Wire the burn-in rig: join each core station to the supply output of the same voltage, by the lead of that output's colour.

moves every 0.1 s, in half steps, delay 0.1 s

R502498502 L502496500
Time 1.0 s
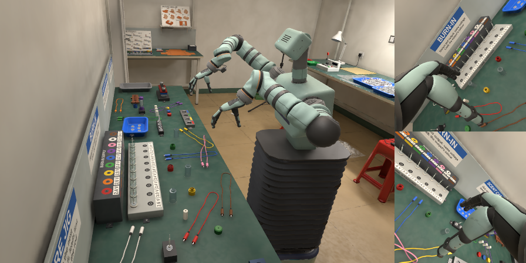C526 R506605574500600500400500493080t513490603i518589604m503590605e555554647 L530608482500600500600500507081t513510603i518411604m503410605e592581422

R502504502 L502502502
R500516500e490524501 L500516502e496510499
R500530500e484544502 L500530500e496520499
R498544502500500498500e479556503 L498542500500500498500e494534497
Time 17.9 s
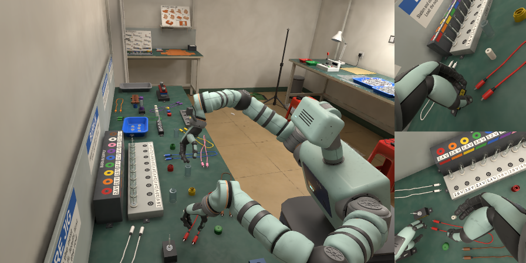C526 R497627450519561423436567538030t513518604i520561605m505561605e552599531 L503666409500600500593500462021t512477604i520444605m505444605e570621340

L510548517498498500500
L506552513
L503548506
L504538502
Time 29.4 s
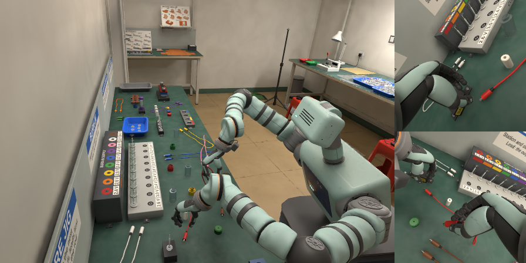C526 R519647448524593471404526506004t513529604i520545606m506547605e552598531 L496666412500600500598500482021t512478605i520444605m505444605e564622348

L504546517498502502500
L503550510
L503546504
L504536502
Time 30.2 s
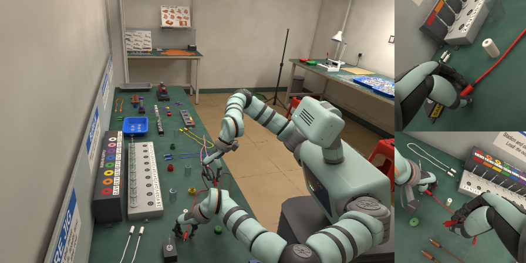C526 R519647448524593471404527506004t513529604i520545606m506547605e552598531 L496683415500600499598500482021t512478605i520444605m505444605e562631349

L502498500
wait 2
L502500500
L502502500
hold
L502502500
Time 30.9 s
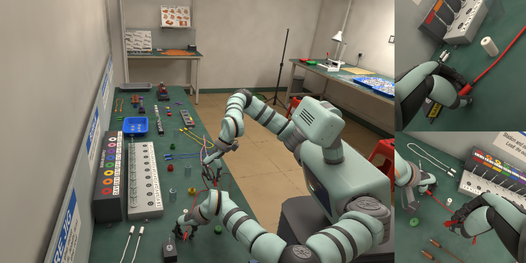C526 R519647448524593471404526506004t513529604i520545606m506547605e552598531 L496683415500600499598500482021t512477605i520444605m505444605e562631349

Lt501500500
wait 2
Ri499494498m499495498 L502500500
Lt501498500i500502500m500503500
L502498502t501495500i500505500m500505500
Lm500505500
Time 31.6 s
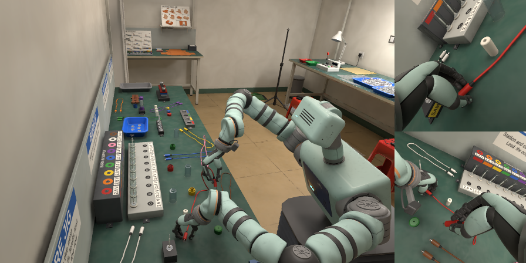C526 R519647447524593471404527506004t513529604i521545606m505547605e552598531 L496683415500600499598500482019t512477605i520445605m505446605e562631349

Lt500495500i500505500m500505500
Lt500495500i500505500m500505500
Lt500494500i500505500m500505500
Lt500499500m500501500
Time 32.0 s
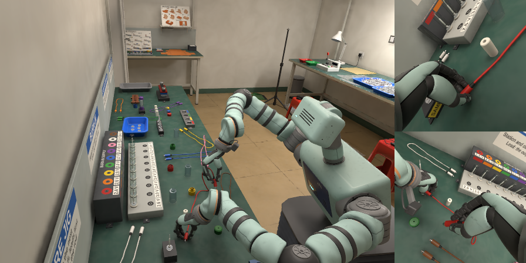C526 R519647448524593471404526506004t513529604i521545606m505547605e552598531 L496683415500600499598500481010t512474605i520451606m505451606e562631350

Lt501492498i499502499m500503498
Lt501486495i499505498m500506497
Lt502481493i499507497m500508496
Rt501511496i498492497 L502500498i499507497
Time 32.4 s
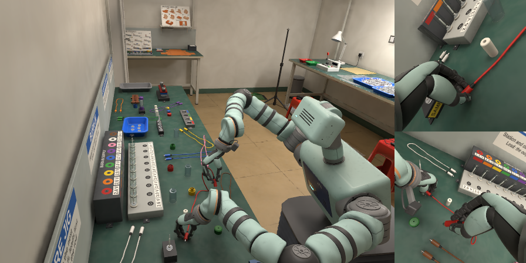C526 R519647448524593471404527506004t513529604i521545606m505547605e552598531 L496683415500600499598500482008t513472605i520452605m505452605e562631350

Lt502482494i498508497m499509496
L502498500
R502492500502496502500 L502492500
R502484498505494505500 L502484500
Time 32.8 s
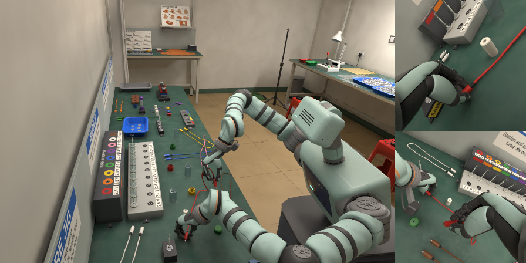C526 R519647448524593472404526506004t513529604i521545606m505547605e552597531 L496683415500600499598500482007t513471605i520451605m505452605e562631349

R502474498509490507500 L502468500
R504464499511484509500 L504450501500500502500
R506454499515478512500 L504430501499502506500
R504446499518476514500 L504412502497504510500
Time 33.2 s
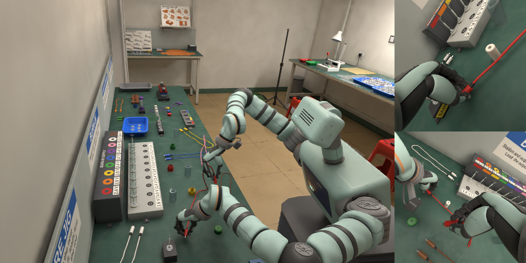C526 R519641447520596481402520498004t513529604i521545606m505547605e553594529 L496675415498600499598501481007t513471605i519451605m505452605e563626349

R504442499518474516500 L506398503496506512500e510452497
R504442499518472516500 L508388501498508516500
R504440499520470517500 L508380501498510518500
R506440499520472517500 L506378503497510520500
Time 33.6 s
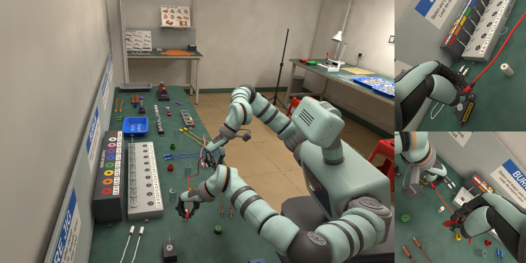C526 R519629448511599498403510479004t513529604i521545606m505547605e555589526 L496653415488599497596511476007t513471605i519451605m505452605e566615348

R506440499520472517500 L506378503497510520500
R504440499520472517500 L510378503497508520500
R505442505520472517500 L516382502498508518500
R506444513520470517500 L524388503496508516500
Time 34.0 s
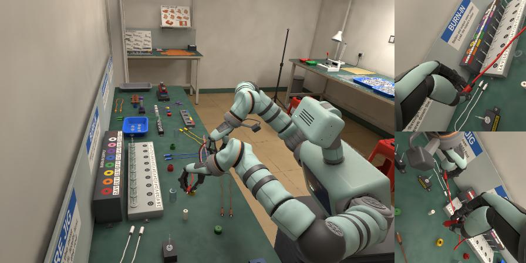C526 R520616448497599514409503459004t513529604i521545606m505547605e558585523 L497626415473596497592525469007t513471605i519451605m505452605e569606348

R506446529520470519500 L542400501496506514500
R508448545520470519500 L560414502498506512500
R511452560520472517500 L578430502t501483494i499509497e536464484
R509458570520474517500 L589444499500502502500e540464483
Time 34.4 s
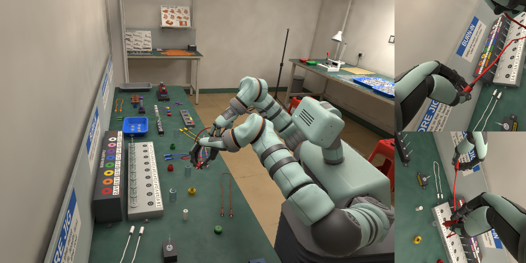C526 R520605456478594526420499439004t513529604i521545606m505547605e561584530 L507606416464593497587533464007t513471605i519451605m505452605e576597346

R510464566518476514500 L585456499
R507472555515480510500 L571468499
R503480541509486507500 L549480498
R503488525505492505500 L530488500
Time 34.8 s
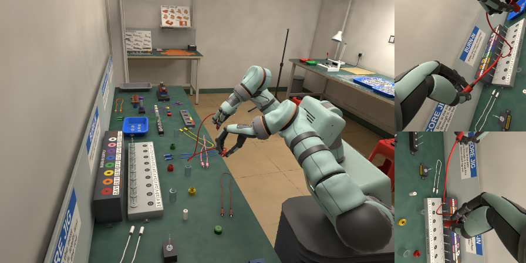C526 R521598469464588532432499427004t513529604i521545606m505547605e564587540 L524597415462593497587534463007t513471605i520452605m505452605e584592343

R503492510 L516494500
R502494502502500500500
hold
R504498501 L502496500
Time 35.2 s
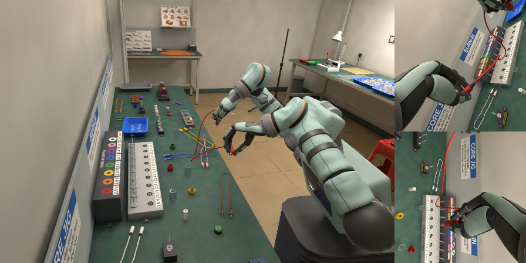C526 R521597472462586533434500425004t513529604i521545606m505547605e565587541 L527596415463593497587533463007t513471605i520452605m505452605e584591342

R504498501
hold
hold
B501499503
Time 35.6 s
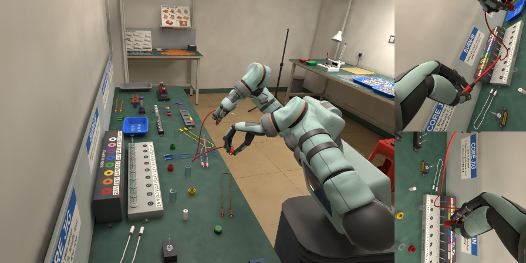C526 R521597472462586533434500425004t513529604i521545606m505547605e565587541 L527596415463593497587533463007t513471605i520452605m505452605e584591342

B506495513
L502498500 B513489528
B520483544
B526478555
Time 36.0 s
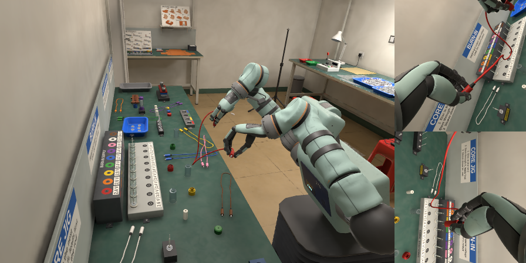C526 R515597464460586530440500420004t513529604i521545606m505547605e552587537 L525596408464593494590533471007t513471605i520452605m505452605e588591341

B530475563
B531474566
B530475564
B527478557
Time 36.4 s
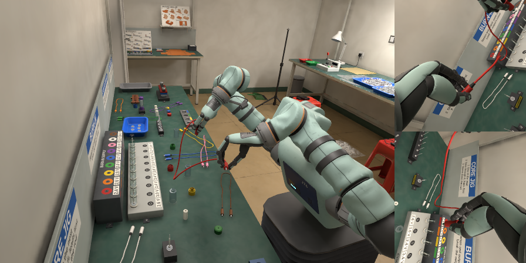C526 R499597446455586522457500410004t513529604i521545606m505547605e523587524 L520596393466593487594533489007t513471605i520452605m505452605e596591339

B521483547
Ri497492497m500494497 B514488533
B507494516
hold
